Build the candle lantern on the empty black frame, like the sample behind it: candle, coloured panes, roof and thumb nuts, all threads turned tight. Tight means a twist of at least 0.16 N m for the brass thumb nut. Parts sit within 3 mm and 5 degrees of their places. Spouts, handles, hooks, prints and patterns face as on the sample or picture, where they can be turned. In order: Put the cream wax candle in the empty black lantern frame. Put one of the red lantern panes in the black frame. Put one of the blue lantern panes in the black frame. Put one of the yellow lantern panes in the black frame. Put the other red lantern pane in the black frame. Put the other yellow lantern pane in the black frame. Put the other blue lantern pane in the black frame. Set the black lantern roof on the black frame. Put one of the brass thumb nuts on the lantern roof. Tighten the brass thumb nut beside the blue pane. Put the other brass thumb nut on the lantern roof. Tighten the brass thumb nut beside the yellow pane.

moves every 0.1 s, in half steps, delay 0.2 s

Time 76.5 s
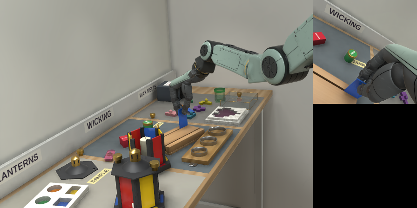C517 R515615600496600504428494570000t519546648i531563650m508564650r486548575e579559502

R500428500500512500500
R499412498500520500500m500494497r500501497
R497406495499526498500
R494410490499528498500r500501497
R485428472500530500500
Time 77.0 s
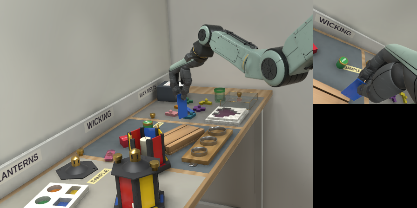C517 R515597600496600505438493578000t519546648i530563650m508563650r486550570e577559501

R474452448500530500500
R465478425499530498500r500502499
R456492412499530498500
R452500405499530498500
R451502403499530498500
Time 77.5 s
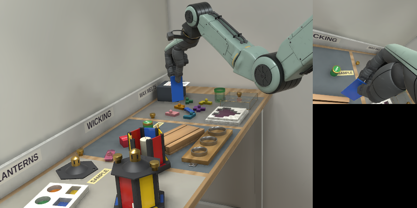C517 R509583586497600506463493593000t519546648i530563650m508564650r486552567e569564490

R454502404499530498500
R454502404499530498500
R452502405499530498500
R452502405498530497500
R452500405499530498500
